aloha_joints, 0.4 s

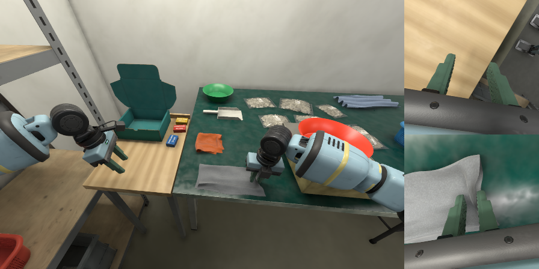R joints 99 35 -80 94 74 -87 62, 532 -172 14, 0 4 -100, -9 -100 -4, 17. L joints 98 65 -70 106 90 -80 -36, 503 315 96, 8 -26 -96, -96 -26 -1, 46. Torso joints 360. Base. Head 5 42. Camera 213 7 517, 74 6 -67, 9 -100 0
[1.713, 1.131, -1.216, 1.852, 1.568, -1.388, -0.627, 0.42, 1.722, 0.618, -1.392, 1.638, 1.283, -1.517, 1.082, 0.15, 0.360, 0.000, 0.000, 0.000, 0.086, 0.734]

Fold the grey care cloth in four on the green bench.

[1.713, 1.130, -1.216, 1.850, 1.568, -1.388, -0.628, 0.42, 1.714, 0.616, -1.388, 1.635, 1.286, -1.502, 1.079, 0.06, 0.360, 0.000, 0.000, 0.000, 0.085, 0.734]
